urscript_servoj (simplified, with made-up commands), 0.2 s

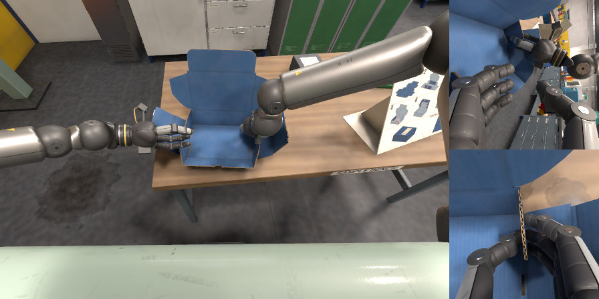R joints 101 23 -124 113 -56 -35 -94, 569 -108 41, 55 -1 -83, -2 -100 0, 0, tips 0 -7 143, 23 7 146, 0 8 147, -23 8 147. L joints 89 71 -124 119 3 24 -139, 472 112 139, 23 -93 -30, -28 -36 89, 30, tips 0 26 144, 23 -22 146, 0 -22 146, -23 -22 146. Torso joints 697. Base. Head -1 58. Camera 121 1 610, 53 -1 -85, -1 -100 0
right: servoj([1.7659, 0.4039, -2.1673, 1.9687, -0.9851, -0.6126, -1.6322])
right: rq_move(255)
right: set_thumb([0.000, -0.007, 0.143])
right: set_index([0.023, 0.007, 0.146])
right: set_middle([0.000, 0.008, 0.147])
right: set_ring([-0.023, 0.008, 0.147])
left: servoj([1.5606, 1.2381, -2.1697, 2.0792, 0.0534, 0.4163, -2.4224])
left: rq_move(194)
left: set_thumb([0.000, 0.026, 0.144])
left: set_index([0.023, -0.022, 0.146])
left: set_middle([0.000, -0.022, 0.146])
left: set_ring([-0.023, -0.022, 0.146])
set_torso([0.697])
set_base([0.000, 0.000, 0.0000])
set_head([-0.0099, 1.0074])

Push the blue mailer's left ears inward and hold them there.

right: servoj([1.7552, 0.4030, -2.1717, 1.9518, -0.9696, -0.6000, -1.6533])
right: set_thumb([0.000, 0.012, 0.132])
right: set_index([0.023, -0.004, 0.141])
right: set_middle([0.000, -0.006, 0.141])
right: set_ring([-0.023, -0.006, 0.141])
left: servoj([1.4985, 1.1821, -2.1595, 1.9988, 0.1247, 0.4723, -2.3924])
left: set_thumb([0.000, 0.025, 0.145])
left: set_index([0.023, -0.024, 0.146])
left: set_middle([0.000, -0.023, 0.146])
left: set_ring([-0.023, -0.023, 0.146])
